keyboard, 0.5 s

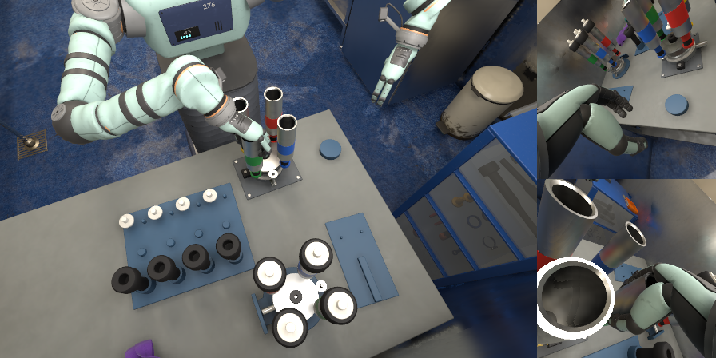R -47 576 347, 2 100 -1, 91 -3 -42, 33, tips 12 15 104, 20 61 105, 5 62 104. L 264 574 501, 0 100 0, 42 1 91, 43, tips 13 -11 104, 20 -67 105, 5 -67 105. Base. Camera 1578, -2 91 42, 100 2 0

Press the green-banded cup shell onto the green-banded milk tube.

R> r9 s2 x13 thumb -3 -25 7 index 2 13 3 middle 0 13 4 L> f1 s1
